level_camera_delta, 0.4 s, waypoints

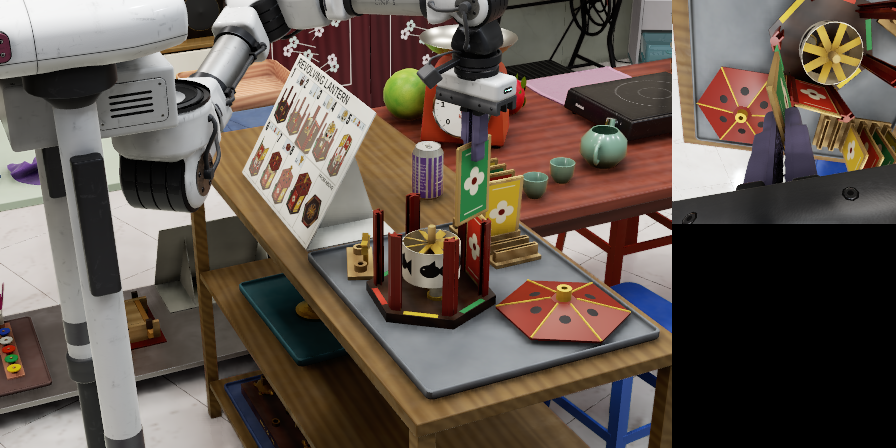R 189 612 1497, 0 100 0, -71 0 71, 4. Base. Camera 894, -1 44 90, 100 2 0

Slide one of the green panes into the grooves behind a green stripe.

R499578497500499500496 B500500500
